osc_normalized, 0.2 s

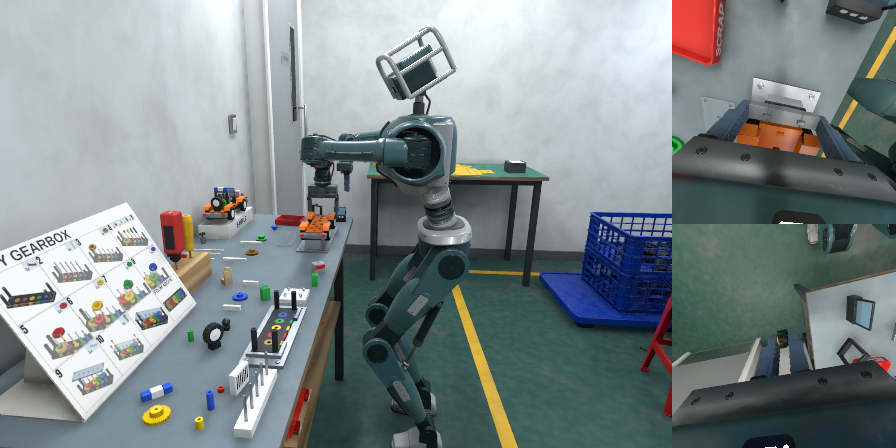R 308 -389 919, 0 0 -100, -1 100 0, 14. L 374 -116 862, -1 2 -100, -100 0 1, 91. Base. Camera 119 1523 1298, 12 -95 -27, -99 -12 -1

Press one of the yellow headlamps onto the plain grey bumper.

[0.005, 0.000, -0.004, 0.000, 0.000, 0.000, 1.00, 0.000, 0.000, 0.000, 0.000, 0.000, 0.000, -0.47, 0.000, 0.000, 0.000]
